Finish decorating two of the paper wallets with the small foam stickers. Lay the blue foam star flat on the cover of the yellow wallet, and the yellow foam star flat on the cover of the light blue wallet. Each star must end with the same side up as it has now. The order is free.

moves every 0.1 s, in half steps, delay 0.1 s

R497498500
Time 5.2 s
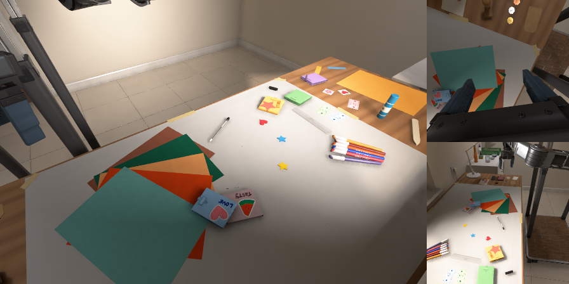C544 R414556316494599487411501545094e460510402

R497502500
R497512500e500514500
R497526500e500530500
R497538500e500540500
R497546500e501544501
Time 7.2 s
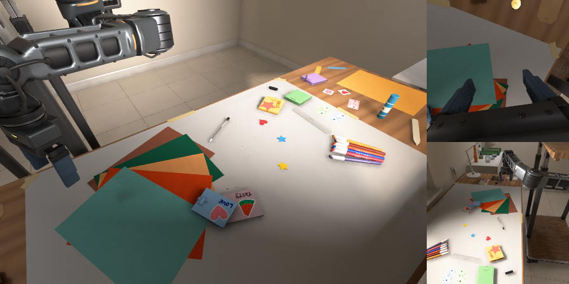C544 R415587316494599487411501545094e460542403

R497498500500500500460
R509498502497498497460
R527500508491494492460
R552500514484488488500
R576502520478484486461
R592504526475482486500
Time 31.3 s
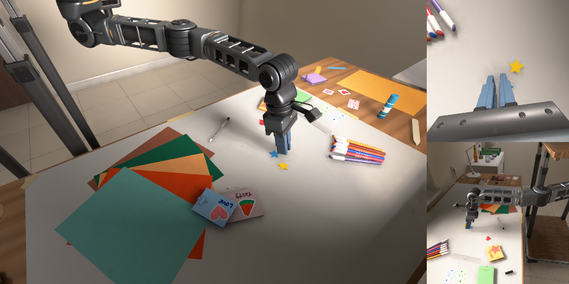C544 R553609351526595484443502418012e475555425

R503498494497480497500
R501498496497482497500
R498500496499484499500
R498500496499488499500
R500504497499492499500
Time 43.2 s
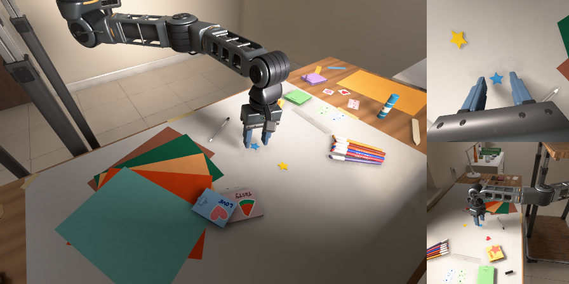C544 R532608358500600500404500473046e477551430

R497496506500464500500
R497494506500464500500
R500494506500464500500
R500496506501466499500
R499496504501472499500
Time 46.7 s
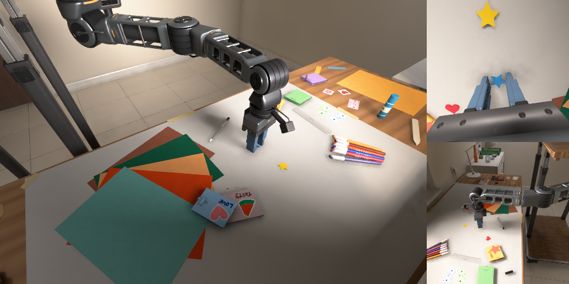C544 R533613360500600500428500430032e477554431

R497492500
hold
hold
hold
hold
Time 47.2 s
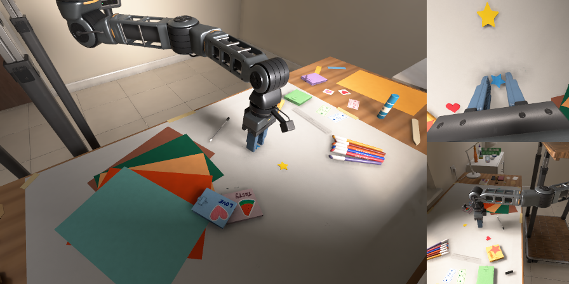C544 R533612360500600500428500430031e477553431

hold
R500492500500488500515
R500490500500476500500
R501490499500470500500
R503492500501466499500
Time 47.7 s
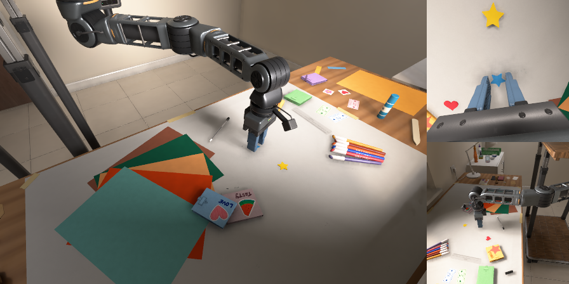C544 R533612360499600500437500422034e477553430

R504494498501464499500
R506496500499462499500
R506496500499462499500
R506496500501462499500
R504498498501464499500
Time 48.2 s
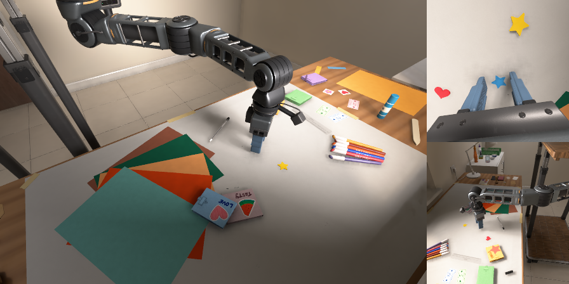C544 R535611360500600500468500405046e476553427

R503498500500468500494
R500502500500480500500
R499504499
R500504500
R497502500
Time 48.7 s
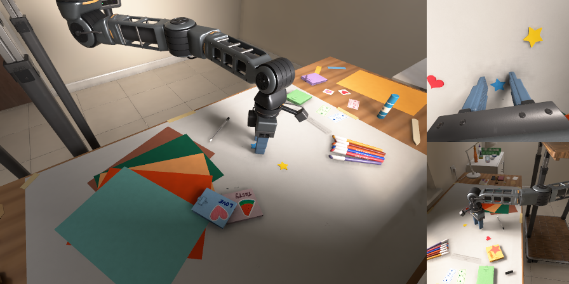C544 R536613359500600500487500401040e475554426

hold
hold
R497498500500500500488
hold
hold
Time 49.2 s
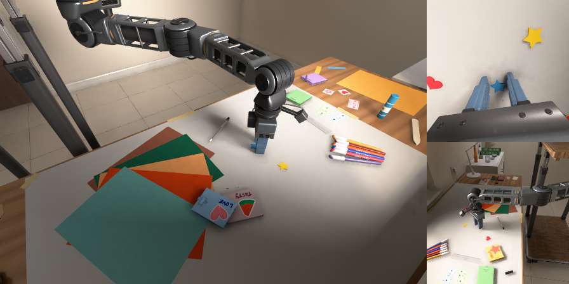C544 R536613359500600500487500401032e476554426

hold
R497498503500500500496
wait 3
R497498500500500500510
R497498500500500500505
hold
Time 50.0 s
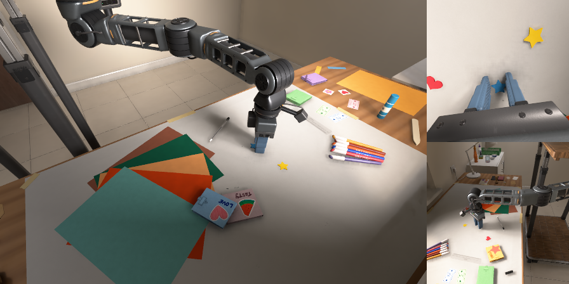C544 R536613359500600500487500401031e476554427

hold
hold
hold
hold
R497494500
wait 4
R499494501500500500492
hold
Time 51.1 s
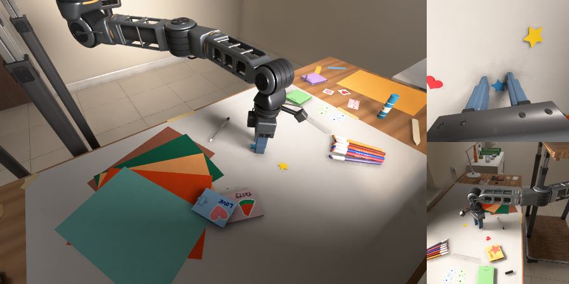C544 R536613359500600500487500401036e476554427

R499496499
hold
hold
hold
hold
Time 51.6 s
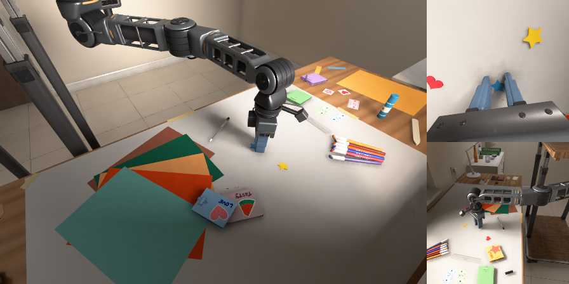C544 R536613359500600500487500401028e476554426

hold
R499496501
R499494501
R497490500
R497488500
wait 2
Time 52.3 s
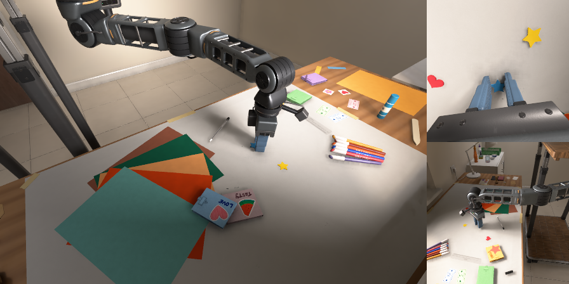C544 R536612359500600500487500401028e476553427

hold
R497496500500500500508
hold
hold
hold
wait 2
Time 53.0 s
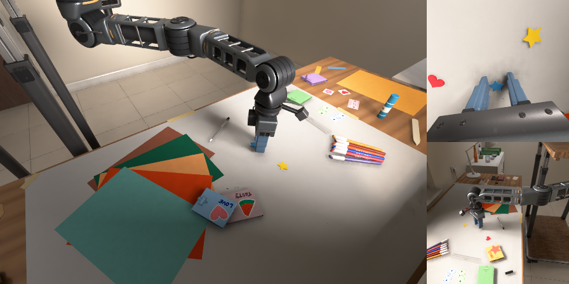C544 R536612359500600500487500401036e476553426

hold
hold
R497492500
R497490500
R499486501
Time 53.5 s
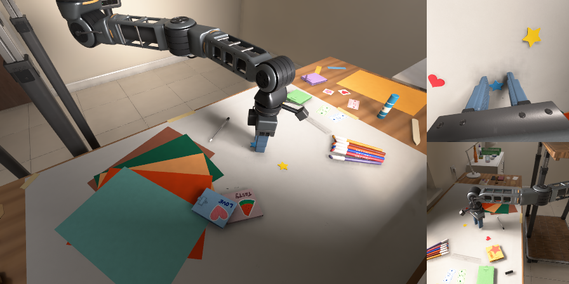C544 R536611359500600500487500401036e476553427

R499484501
hold
R499492499
hold
hold
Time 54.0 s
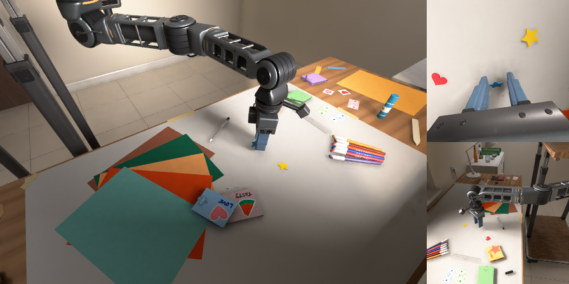C544 R536609359500600500487500401036e475552426

hold
R499496501500500497500
R499496501500498492500
R500496503499496489500
R502496504498496487500
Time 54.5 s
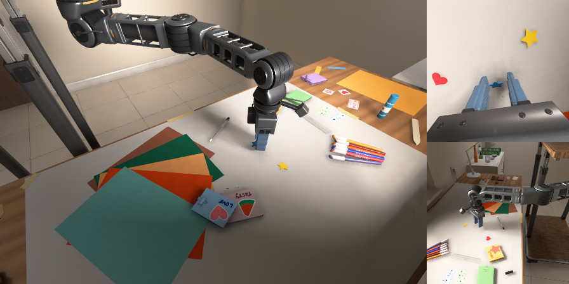C544 R536609360505600500489500401036e477551430

R500496503498496485500
R500494506499494480500
R502494504499492477500
R504494504499492475500
R505494507499490472500
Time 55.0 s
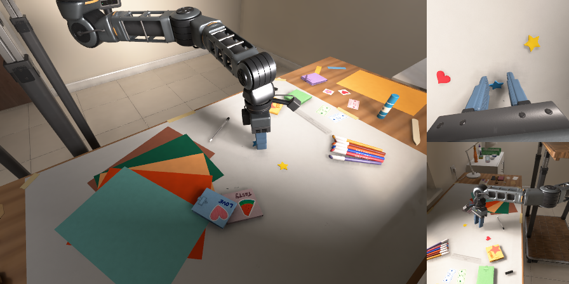C544 R537609360524597499495501400036e480548440

R505494507498490469500
R505496507498490466500
R503494506500490467500
R500494503500494482500
R497496500500498494500
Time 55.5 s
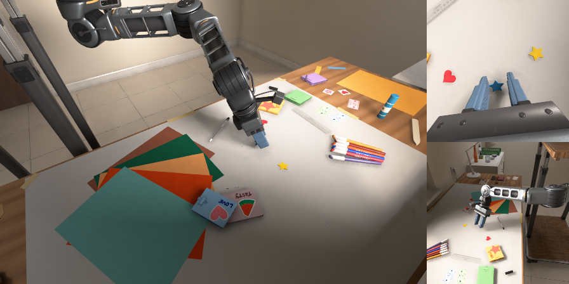C544 R539609362549587502503500400036e481545445

hold
R499496501
hold
hold
R500494503502496486500
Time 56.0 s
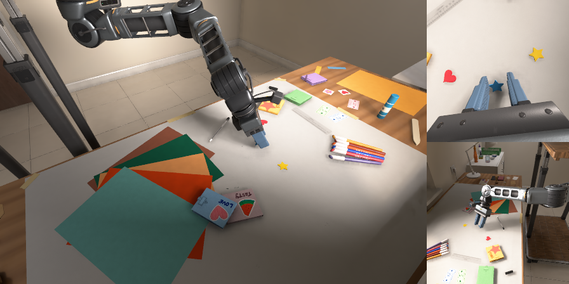C544 R539609362549587501504500400036e481545446

R503494506503490470500
R503494506504488466500
R505494507503490467500
R505494507504490466500
R505494507505488467500
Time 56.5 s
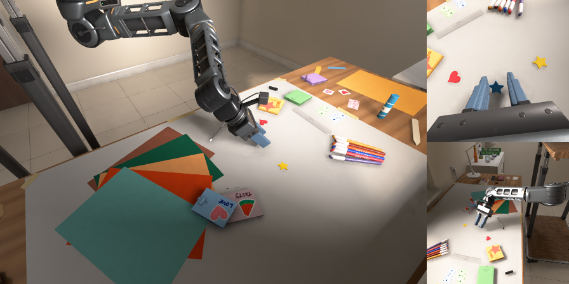C544 R540608364572569509513500401036e480543443

R502494504506490470500
R503494506506492473500
R503494506506492476500
R500494503503492479500
R500494503503494481500
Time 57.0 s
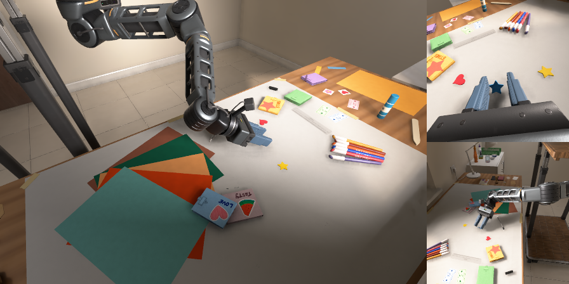C544 R541607365585549519521500402036e479545436

R500496503505496486500
R500496503504496490500
R500496503501498493500
hold
hold
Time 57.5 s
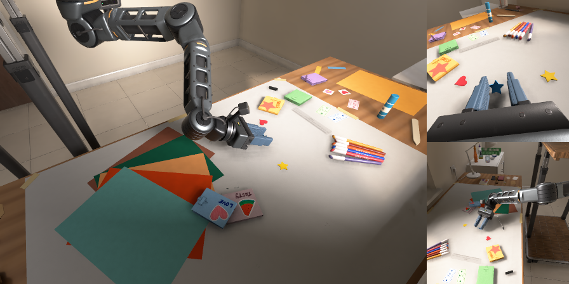C544 R542608365589541522524500403036e478546434

hold
R494494500
R493492499
R493492499
R493494499
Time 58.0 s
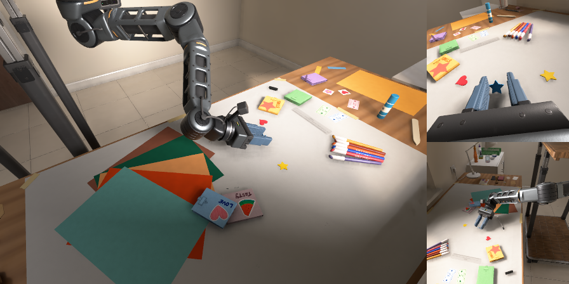C544 R541607365589541522524500403036e478546434

R491494498
R491494498
hold
hold
hold
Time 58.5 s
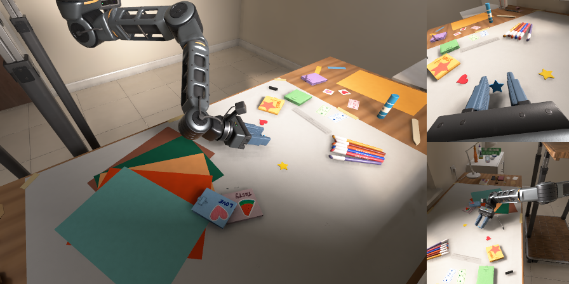C544 R540607365589541522524500403036e478546434

hold
R497494500
R497492500
R497490500
hold
hold
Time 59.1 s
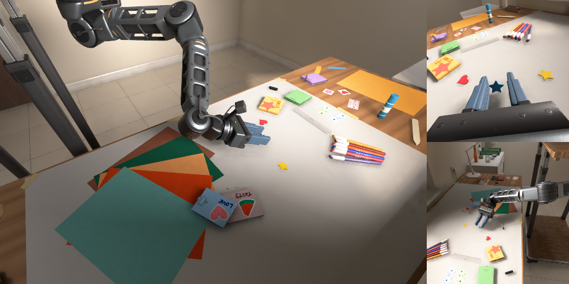C544 R540606365589541522524500403036e478545434

hold
hold
hold
hold
hold
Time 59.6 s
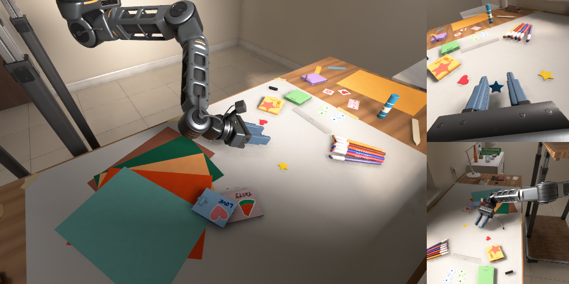C544 R540606365589541522524500403036e478545434

R494496500
R493496499
R490496499
R490498499
R490498499
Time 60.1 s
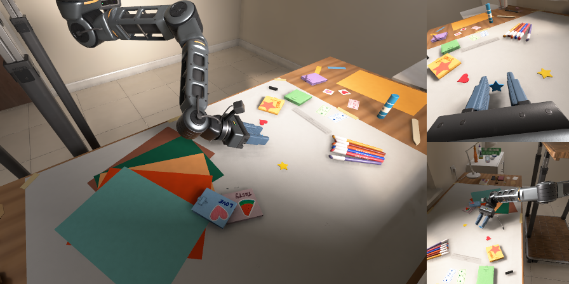C544 R538606364589541522524500403036e478545434

R489496498
R489496498
R491496498
hold
hold
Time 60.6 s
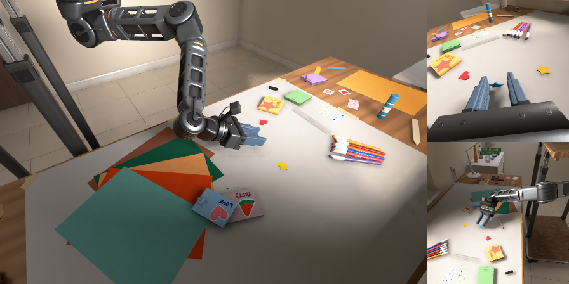C544 R536606364589541522524500403036e477545433

hold
R494498500
R490500499
R489502498
R490504499
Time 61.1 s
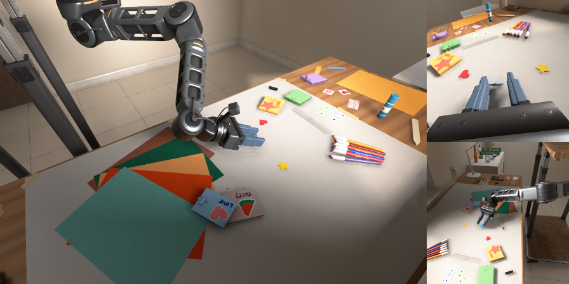C544 R535607364589541522524500403036e477545433

R490504499
R490502499
hold
hold
hold
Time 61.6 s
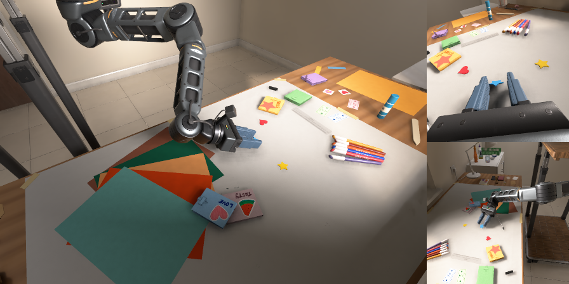C544 R534608363589541522524500403036e477546432

R500496500500498503500
R500496500499498507500
R497496500496500510500
R499494501495500514500
R497494500495500520500
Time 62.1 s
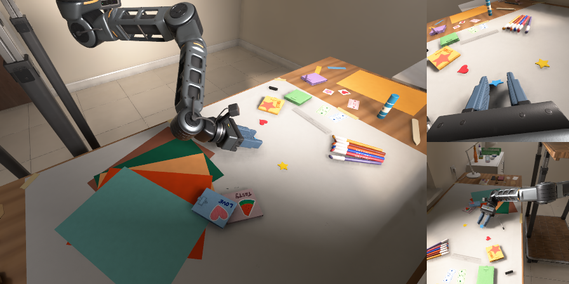C544 R534608363585548522525500403036e478546434

R497496500494500524500
R499496501492500527500
R500496500492500530500
R499496499492502533500
R497496500490500534500
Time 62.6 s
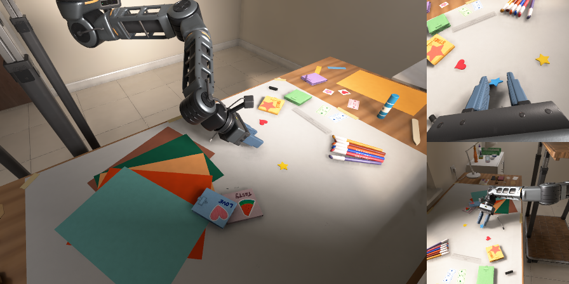C544 R534608363569571517524500403036e479545439

R497496500490500534500
R499496501492500533500
R499498501492500533500
R497498500492500533500
R497498500492500533500
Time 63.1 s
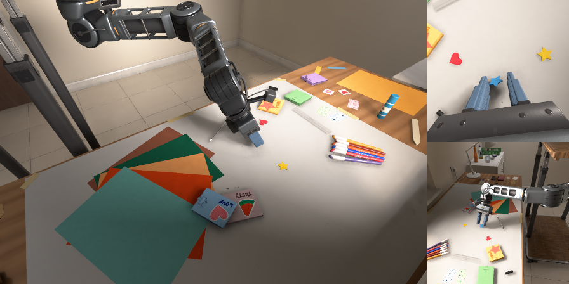C544 R534608363542590511524501403036e480547442

R499496499490500532500
R497496500490500529500
R497496500493500526500
R499496501495500520500
R497498500497500516500
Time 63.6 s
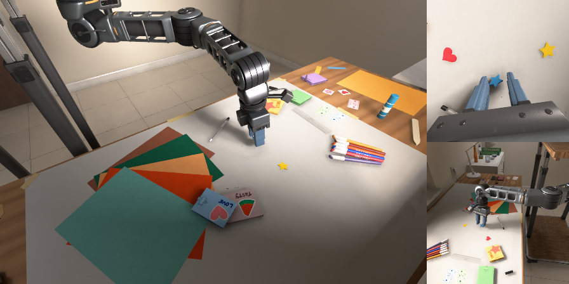C544 R534608363517598504524500403036e480550440

R497498500496500513500
R497496500498500509500
R499496501499500504500
hold
hold
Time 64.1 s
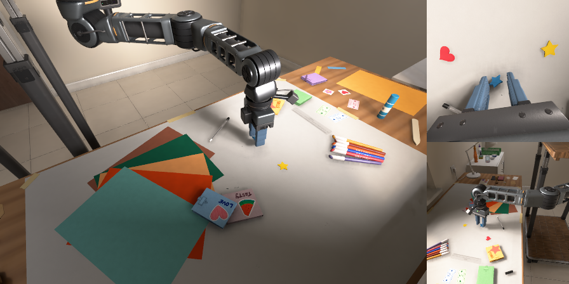C544 R534609363510599503524500403036e480552438

hold
hold
hold
R500488503
R500482506
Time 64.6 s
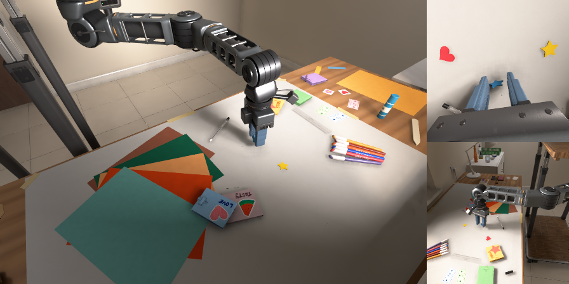C544 R534608364510599503524500403036e480551438

R503478511
R507476517
R513480528500500503500
R516486539499500504500
R522490550499500504500
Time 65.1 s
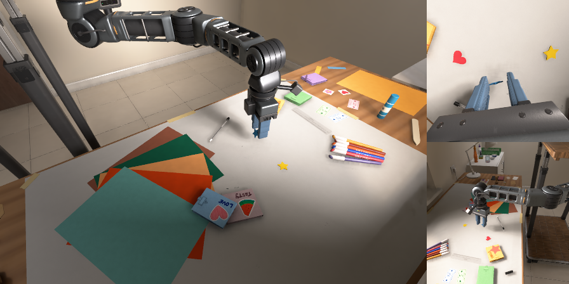C544 R537604370508600502524500403036e481549442

R524490554499500504500
R526494555497500506500
R526496555497500506500
R526496555500500506500
R526496555500500506500
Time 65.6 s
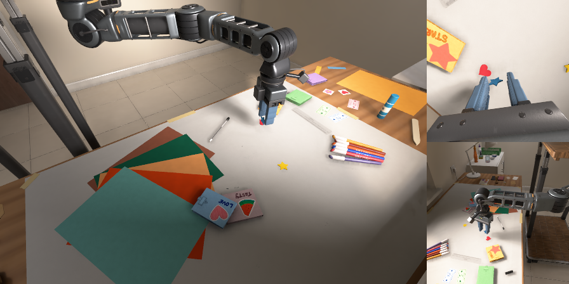C544 R545603385503600501524500403036e482549451

R526498555499500504500
R526498558
R526498558499500501500
R526498555
R522498550
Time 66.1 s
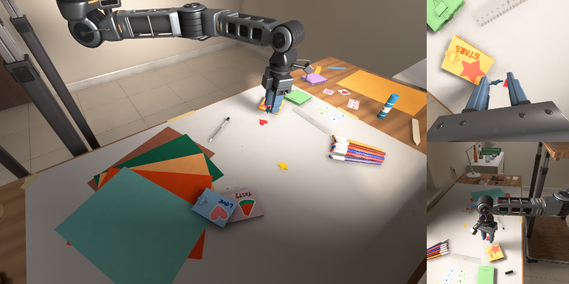C544 R553604400500600500524500403036e483550458

R519498541
R518498537
R513498530
R510498522
R506496514
